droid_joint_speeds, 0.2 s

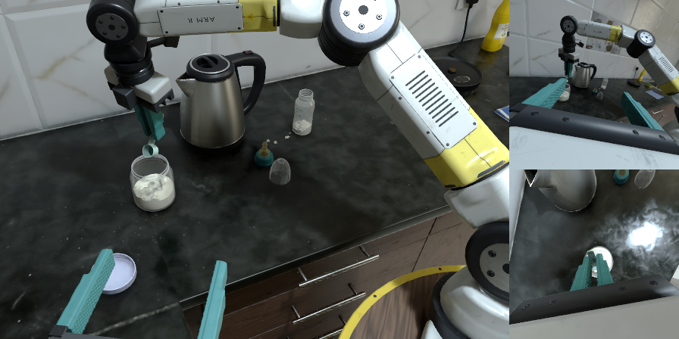R joints 23 50 51 63 123 -90 -54, 722 -236 172, 1 -20 -98, -97 22 -5, 12. L joints 41 11 12 123 67 88 43, 486 124 313, 24 -96 -12, -97 -24 2, 110. Camera 309 355 712, 24 -70 -67, -93 -35 3

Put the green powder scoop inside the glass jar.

[-0.22, 0.24, -0.06, -0.47, 0.06, -0.31, -0.05, 1.00, 0.00, -0.01, 0.00, 0.00, 0.00, 0.00, 0.00, 0.00]
